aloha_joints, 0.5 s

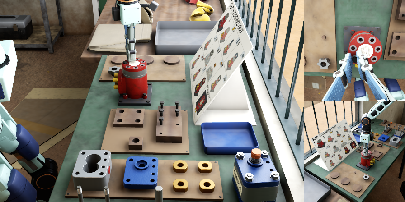R joints -13 27 -3 110 2 43 5, 479 79 969, 0 0 -100, 5 -100 0, 12. Torso joints 401. Base. Camera 314 -1095 1527, 16 83 -53, 98 -21 -2
[-0.219, 0.467, -0.055, 1.924, 0.040, 0.753, 0.090, 0.09, 0.401, 0.000, 0.000, 0.000]

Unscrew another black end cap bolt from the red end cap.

[0.003, 0.473, 0.232, 1.930, -0.147, 0.760, -0.934, 0.05, 0.401, 0.000, 0.000, 0.000]
